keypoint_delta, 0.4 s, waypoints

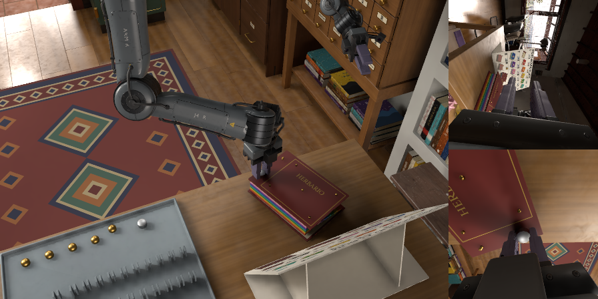R 86 1002 844, 0 100 0, -85 0 -52, 24. L 407 855 1124, 9 8 -99, -9 -99 -9, 29. Base. Camera 1081, -1 73 68, 100 2 0

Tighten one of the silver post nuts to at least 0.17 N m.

R500500500496500485504500516 L500500500501500500500500500 B500500500
